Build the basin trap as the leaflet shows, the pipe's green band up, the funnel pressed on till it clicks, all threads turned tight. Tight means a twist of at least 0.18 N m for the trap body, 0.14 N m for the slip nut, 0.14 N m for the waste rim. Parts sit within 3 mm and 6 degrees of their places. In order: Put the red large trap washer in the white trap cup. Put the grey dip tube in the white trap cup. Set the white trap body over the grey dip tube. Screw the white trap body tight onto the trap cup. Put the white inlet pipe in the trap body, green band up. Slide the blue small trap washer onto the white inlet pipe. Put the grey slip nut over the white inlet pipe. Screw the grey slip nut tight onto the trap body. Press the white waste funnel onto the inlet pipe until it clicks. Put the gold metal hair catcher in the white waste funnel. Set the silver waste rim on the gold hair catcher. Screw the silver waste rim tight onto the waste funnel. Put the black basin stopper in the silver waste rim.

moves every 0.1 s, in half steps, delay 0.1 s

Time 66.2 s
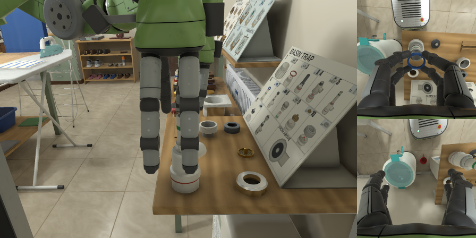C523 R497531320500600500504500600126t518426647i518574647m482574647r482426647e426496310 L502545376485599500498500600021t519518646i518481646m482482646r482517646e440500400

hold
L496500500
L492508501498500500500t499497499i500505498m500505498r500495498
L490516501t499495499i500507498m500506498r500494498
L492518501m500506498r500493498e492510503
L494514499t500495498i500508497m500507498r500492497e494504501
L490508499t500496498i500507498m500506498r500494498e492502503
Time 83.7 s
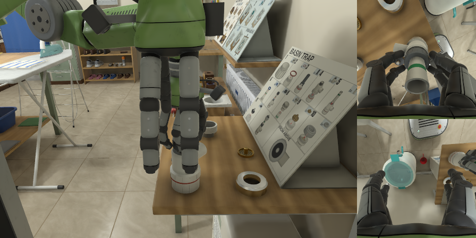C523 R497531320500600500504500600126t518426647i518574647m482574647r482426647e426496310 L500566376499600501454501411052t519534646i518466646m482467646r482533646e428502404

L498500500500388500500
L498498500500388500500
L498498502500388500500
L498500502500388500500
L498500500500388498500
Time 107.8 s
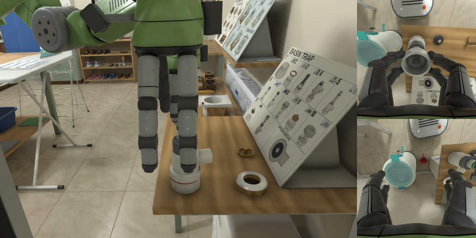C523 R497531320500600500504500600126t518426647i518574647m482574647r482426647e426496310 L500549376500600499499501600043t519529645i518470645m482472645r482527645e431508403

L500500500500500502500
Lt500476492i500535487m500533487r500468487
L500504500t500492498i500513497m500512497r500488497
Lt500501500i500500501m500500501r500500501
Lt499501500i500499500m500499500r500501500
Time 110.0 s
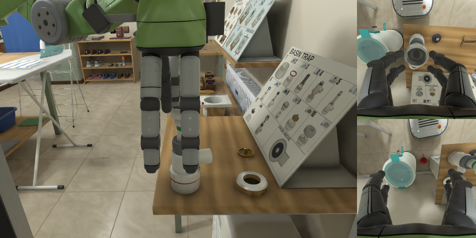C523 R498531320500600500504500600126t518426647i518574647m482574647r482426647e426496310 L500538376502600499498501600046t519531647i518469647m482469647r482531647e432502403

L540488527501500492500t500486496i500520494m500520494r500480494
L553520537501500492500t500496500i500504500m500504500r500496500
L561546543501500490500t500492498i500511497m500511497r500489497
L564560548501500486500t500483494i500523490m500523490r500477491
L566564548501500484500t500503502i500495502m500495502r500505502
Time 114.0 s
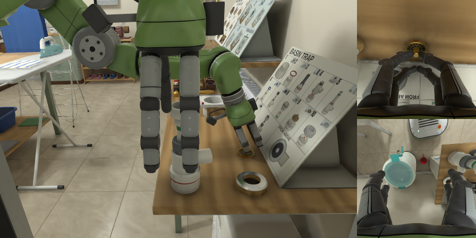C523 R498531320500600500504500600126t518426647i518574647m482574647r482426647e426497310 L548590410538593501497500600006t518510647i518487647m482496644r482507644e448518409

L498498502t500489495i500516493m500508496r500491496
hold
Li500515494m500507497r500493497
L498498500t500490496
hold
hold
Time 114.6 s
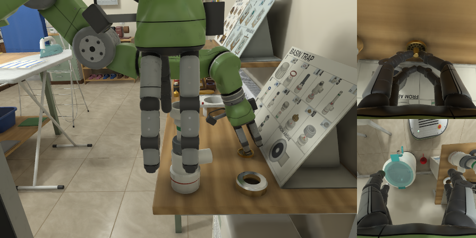C523 R498531320500600500504500600126t518426647i518574647m482574647r482426647e426497310 L548590410538593501497500600007t518510647i518487647m482496644r482507644e448518409

L498482500
L498462500t500491495i500514494m500506497r500494497
L498432500t500491496i500513495
L498410500
L496394498t500489495i500516493m500508496r500491496
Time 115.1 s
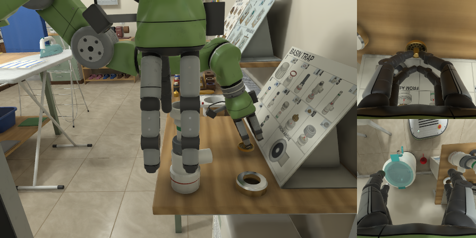C523 R498531320500600500504500600126t518426647i518574647m482574647r482426647e426497310 L547583410538593501497500600007t518510647i518487647m482496644r482508644e447518409

L490388495t500488495i500517493m500509496
L475390484r500490496
L458402470
L440418455
L426432446
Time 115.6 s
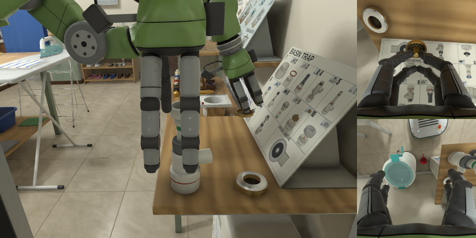C523 R498531320500600500504500600126t518426647i518574647m482574647r482426647e426496310 L543556407538592501497500600006t518510647i518487647m482496644r482507644e443515408

L417442441t500490495i500516493m500508496r500492496
L415448439
L415450437i500515494m500507497r500493497
L415450437
L417452441t500489495i500517493m500509496r500491496
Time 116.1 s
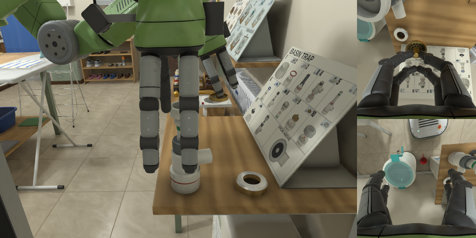C523 R497531320500600500504500600126t518426647i518574647m482574647r482426647e427496310 L522540391539592501497500600007t518510646i518487647m482496644r482507644e430514405

L420456443
L436472452
L451492466
L470512479
L487522491
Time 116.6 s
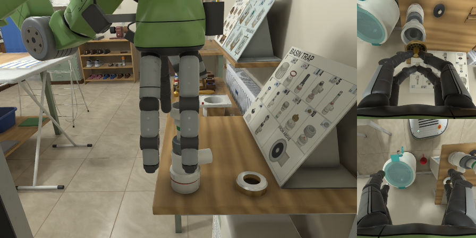C523 R497531320500600500504500600126t518426647i518574647m482574647r482426647e427496310 L505531377538592501497500600006t518510646i518487647m482496644r482507644e421512406

L496518498
hold
hold
hold
hold
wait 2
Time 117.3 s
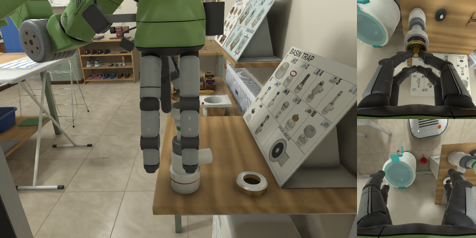C523 R497531320500600500504500600126t518426647i518574647m482574647r482426647e427497310 L503535376538593501497500600006t518510646i518487647m482496644r482507644e420514407

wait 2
L500508500
L502516500498500502500
L500520500
L498520500
L498522502
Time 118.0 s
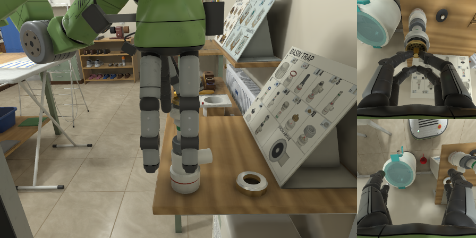C523 R498531320500600500504500600126t518426647i518574647m482574647r482426647e427497310 L504537376537593500497501600006t518510646i518487647m482496644r482507644e420514407

L498522502
L498518500
L498514500
hold
hold
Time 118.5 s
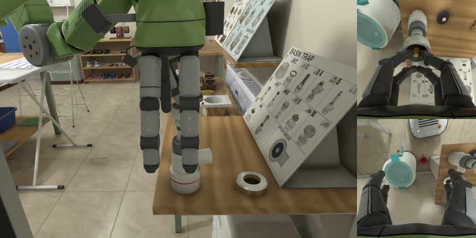C523 R498531320500600500504500600126t518426647i518574647m482574647r482426647e427497310 L503543376537593500497501600006t518510646i518487647m482496644r482507644e418516408

hold
R493520493488478499500t500503500i500497500m500497500r500502500 Lt500491497i500513495m500507497r500493497
R487542485478456500500t500508500i500492500m500492500r500508500 Lt500497499i500505498m500502499r500498499
R485552483472444502500t500512500i500488500m500488500r500512500 L498496500t500501500i500499500m500499500r500501500
R490550481468442499500t500510500i500489500m500489500r500511500 L498494500m500499500r500501500
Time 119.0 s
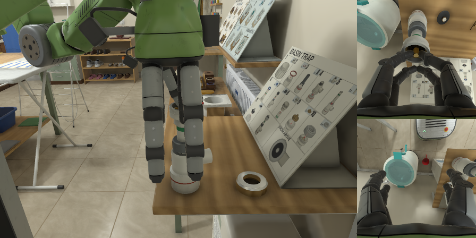C523 R496536318501600492488508599124t518430647i518570647m482570647r482430647e425499309 L503543376537593500497501600007t518511647i518487647m482495644r482508644e418516408

R496548482468440499500t500507500i500489500m500489500r500511500 L498490500t500501499i500498500m500498500r500502500
R502546482468438497500t500505500i500489500m500489500r500511500 L498486500t500499500i500501500m500501500r500499500
R505542484466434497500t500505500i500489500m500489500r500511500e465518483 L502478500t500502500i500498500m500498500r500502500
R509538487464434495500t500506500i500489500m500489500r500511500e464512479 L508474501t500509500i500492500m500489501r500510501
R513534489464434495500t500508500i500489500m500489500r500511500 L522476498502500504500t500514500i500487500m500482502r500517502
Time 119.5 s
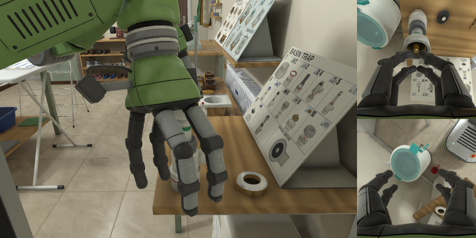C523 R497548312514593467438534571092t518444647i518551647m482551647r482449647e418505306 L504540376537593500497501600011t518512647i518485647m482494644r482510645e419515408

R515530493464432495500t500508500i500489500m500489500r500511500 L541486495501500508500t500517500i500483500m500478502r500520502
R518524498462432495500t500509500i500496500m500496500r500504500e464518471 L565502493501500510500t500517500i500482500m500478501r500520501
R522520502462432493500t500509500i500495500m500495500r500505500e467516467 L585518491501500512500t500517499i500482499m500479500r500520500e583480469
R522516506460432493500t500509500e467508465 L595528490499500514500t500514500i500486500m500483500r500516500
R519512510458432493500t500499499r500503499 L597534490499500516500t500509500i500492500
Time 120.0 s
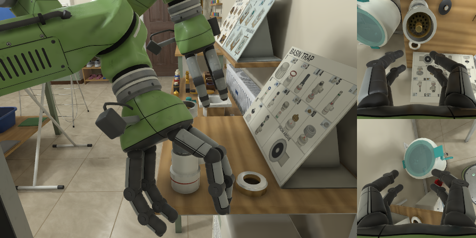C523 R502555310543578455415552508067t518457647i518539647m482539647r482461647e410509299 L517539375530595501497500600059t518537647i518462647m482465647r482536647e434512401

R517508515456432492500t500508499i500484497m500484497r500516497 L587550491499500516500r500504500
R514500519455434490500t500503500i500499500m500499500r500501500 L571564492499500514500
R510500521453436490500t500508499i500493498m500493498r500507499 L545584496501500512500
R506496525451436490500t500500501i500507501m500507501r500493501 L524596500501500512500
R502494526449440490500t500499500 L508604501499500514500
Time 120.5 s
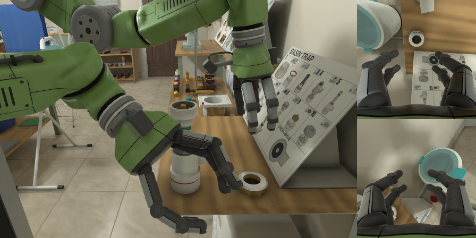C523 R508556315574556463435546440050t518465646i518531646m482531646r482469646e403508290 L538554373514599501497500600075t518546647i518455647m482454647r482546647e456508396

R500492528447442490500 L500604500499500514500
R495490530443444487500r500498500 L498596500499500512500
R494490530441446487500 L498582502499500510500
R490490529439450487500 L498560502499500506500
R486490527439452485500 L498540500
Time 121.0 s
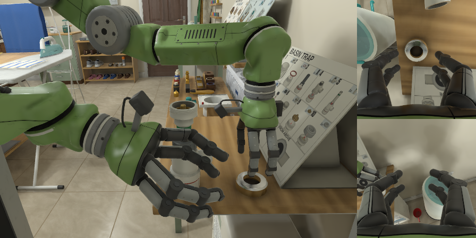C523 R509554322592536483477513404056t518464646i518536647m482536647r482464647e399506282 L539578373502600501497499600075t518546647i518455647m482454647r482546647e465508394

R482490529437456483500 L496520500
R480492526433460480500 L496506502
R480492526433462480500
R478492524432466478500 L498498502498500500500
R478492522432470476500
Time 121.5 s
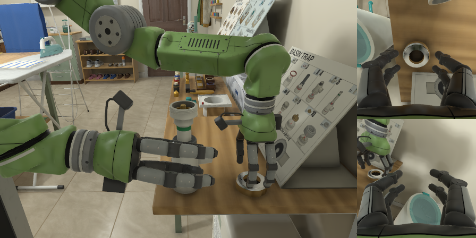C523 R505551330598517508516451414056t518464646i518536647m482536647r482464646e395504278 L539585373500600501497499600075t518546647i518455647m482454647r482546647e466508394

R480492522430472474500
R480494520430476474500
R480492522430478472500
R480492522432480470500
R480492522433482466500
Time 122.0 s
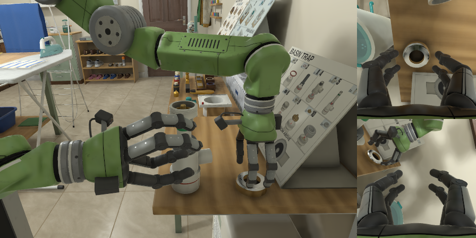C523 R500549336597504526513407466056t518464646i518536647m482536647r482464646e391504278 L539585373500600500497500600075t518546647i518455647m482454647r482546647e466508394

R480494522433484464500
R482494525433484464500
R482494527435486464500
R482494529437486465500
R481496531439486463500
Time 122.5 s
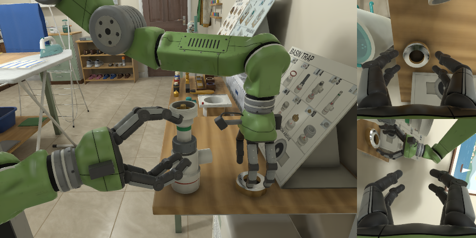C523 R495548342591494540482405526056t518464646i518536647m482536647r482464646e387505283 L539585373500600500497500600075t518546647i518455647m482454647r482546647e466508394

R481502533441486463500
R483506535443484463500
R483508535445484465500
R481514537447484467500
R483516535449484468500
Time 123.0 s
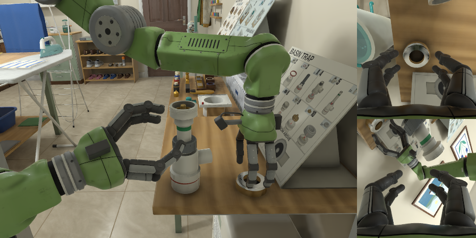C523 R491549350582489556449442564056t518464646i518536647m482536647r482464646e383508292 L538585373500600500497500600075t518546647i518455647m482454647r482546647e466508394

R483522533452482470500
R483526531454482474500
R484532527456482476500
R484532523461482481500
R491520515477488488500
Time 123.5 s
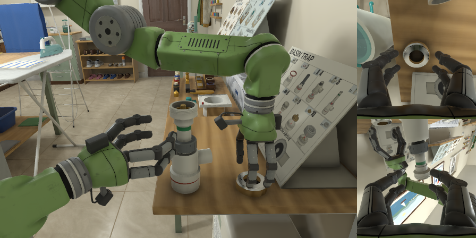C523 R487555358570496571429489570056t518464646i518536647m482536647r482464646e384510300 L539585373500600500497500600075t518546647i518455647m482454647r482546647e466508394

Re491516507
hold
hold
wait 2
R498498502
R498498504
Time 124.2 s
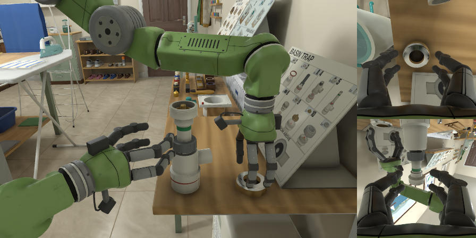C523 R485558360567499575425500567056t518464646i518536647m482536647r482464646e384511302 L538585373500600500497500600075t518546647i518455647m482454647r482546647e466508394

hold
hold
hold
L500508500
L500520502
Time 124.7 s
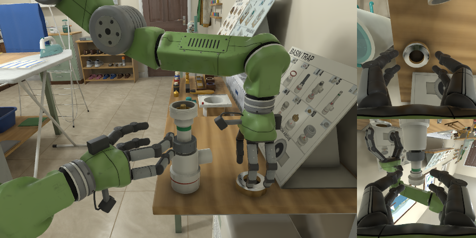C523 R485558360566499575425500566056t518464646i518536647m482536647r482464646e384511301 L539585373500600500497500600075t518546647i518455647m482454647r482546647e466508394

L500528502
L498532502t500497500i500502500m500503500r500498500
L498526500t500492500i500508500m500508500r500492500
L498518500t500488500i500511500m500512500r500488500
L498508500t500497500i500505500m500505500r500495500
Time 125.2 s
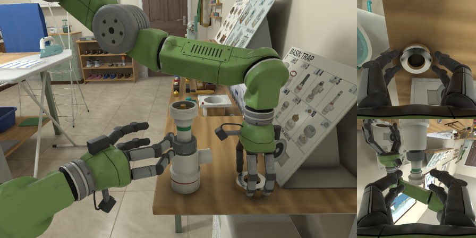C523 R486558360567500575425500567056t518464646i518536647m482536647r482464646e384511301 L539592373500600500497500600069t518543647i518457647m482457647r482543647e468508394

Lt500486497i500520496m500521496r500480496
Lt500473492i500538487m500537488r500464488
L498500502t500465488i500548480m500547480r500453480
Li500546481m500546481r500454481
Lt500469490i500544483m500543483r500457483
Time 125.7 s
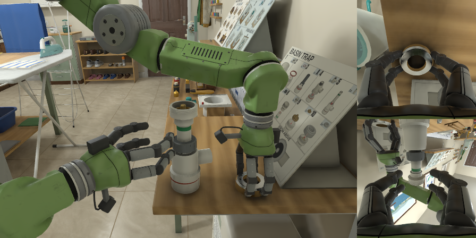C523 R485558360567499575425500567056t518464646i518536647m482536647r482464646e384511301 L539593373500600500497500600056t519536646i518464646m482465646r482535646e468508394

Lt499471491i500542484m500541484r500460485
Lt499473492i500540486m500539486r500462486
Lt499474493i500539487m500538487r500463488
Li500538487m500537487
L498496502m500537488r500464488
L498484502500498500500i500537488
L496464504500490500500
L487438509498470500500
L477420516498450500500
